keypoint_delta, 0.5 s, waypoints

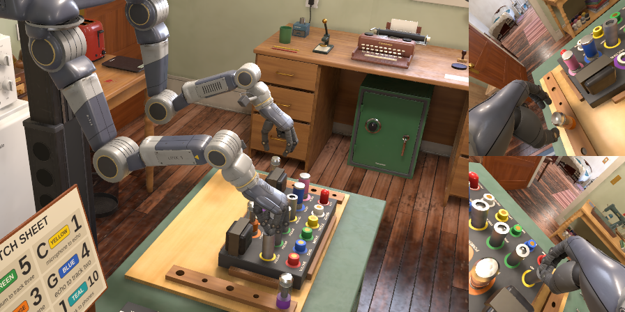R 128 778 1135, 2 100 0, 99 -2 -11, 0, tips 15 43 122, 23 51 123, 6 53 123, -10 41 61, -21 40 55. L 173 779 1559, 0 100 0, -93 0 37, 45, tips 15 -17 124, 24 -77 125, 6 -77 125, -10 -40 66, -22 -39 60. Base. Camera 1754, 3 46 89, 100 -6 0

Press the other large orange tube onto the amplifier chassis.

R498522500493500501493502501t502510497i499498500m500497499r500500502l500499502 L502501498496499503504499500t501500499i500500500m500500500r500500500l500500500 B500500500
